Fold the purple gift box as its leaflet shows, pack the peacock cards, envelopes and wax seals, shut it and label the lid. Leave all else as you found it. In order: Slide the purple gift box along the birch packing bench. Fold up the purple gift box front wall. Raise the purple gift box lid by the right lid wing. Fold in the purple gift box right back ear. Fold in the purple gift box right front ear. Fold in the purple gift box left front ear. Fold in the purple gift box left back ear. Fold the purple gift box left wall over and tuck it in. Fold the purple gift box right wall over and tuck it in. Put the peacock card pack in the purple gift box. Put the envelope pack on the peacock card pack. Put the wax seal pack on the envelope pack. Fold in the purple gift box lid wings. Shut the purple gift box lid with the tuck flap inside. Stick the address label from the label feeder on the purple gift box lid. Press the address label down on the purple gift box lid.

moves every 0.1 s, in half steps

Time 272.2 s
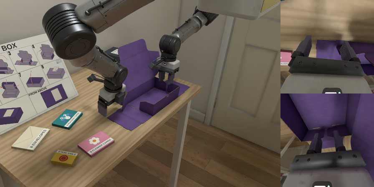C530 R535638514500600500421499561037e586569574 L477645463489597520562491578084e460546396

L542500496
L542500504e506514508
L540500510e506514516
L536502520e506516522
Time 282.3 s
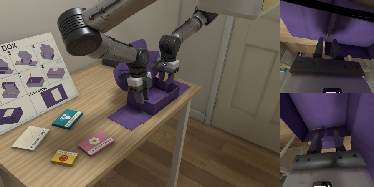C530 R535638514500600500421500561036e586569574 L508638471515598489561499579023e461553418

L476456474516500522500e482470456
L442476440514500520500e482458424
L420506416510500516500e488458404
L416532408504500510500e500466408
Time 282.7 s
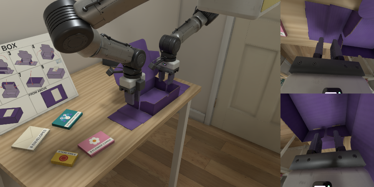C530 R535638514500600500421500561036e586569574 L495635458501600498561500579023e458545403

L422550412500500506500e506476426
L430554418500500504500e508484442
L446554434500500504500e508494462
L462554450
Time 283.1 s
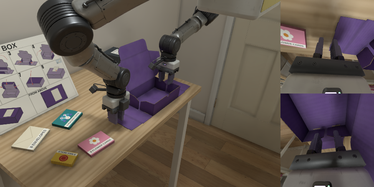C530 R535638514500600500421500561036e586569574 L482646442499600498561502579023e459542391

L482546476
L498532496
L510516510
L510506514
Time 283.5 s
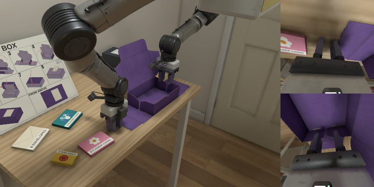C530 R535638514500600500421500561036e586569574 L481652441498600498561503579023e461545392

L510502514
L510502512502500498500
L508498508506500494500
L506494506512500490500
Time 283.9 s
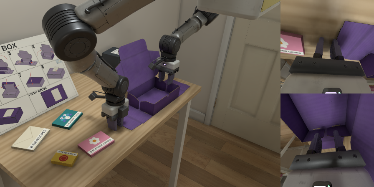C530 R535638514500600500421500561036e586569574 L482652443501600500561499579023e461546392

L508490508520500486500
L510484508526500480500
L512478512532500476500
L514474516534500472500e490468484
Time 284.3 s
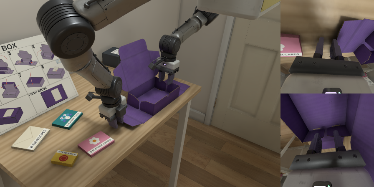C530 R535638514500600500421500561036e586569574 L483648444515597519559476577022e461541386

L520478524532500474500e486474502
L524484532530502476500e488486512
L528490536526500480500e494500514
L524494530520500486500e496504514
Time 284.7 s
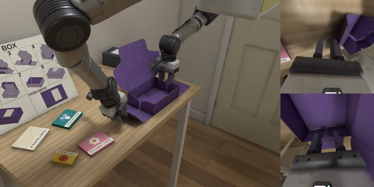C530 R535638514500600500421500561036e586569574 L488645450529588538553452570023e459538387

Re496498500 L516496520512500492500e498504512
hold
hold
hold
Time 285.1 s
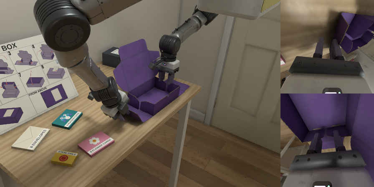C530 R535638514500600500421500561036e586569574 L489644452531586541552449568023e458538389

L512500510498500500500
L522496520496498502500
L528480524486498510500
L522462522474500518500
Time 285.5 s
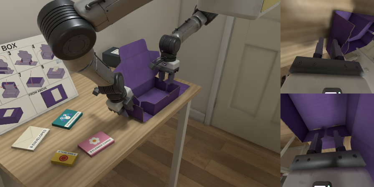C530 R535638514500600500421500561036e586569574 L493641456527590535554456572023e461542385

L518450524470500524500
L520450530472500524515
L522462532480500518500
L524478532488500510529
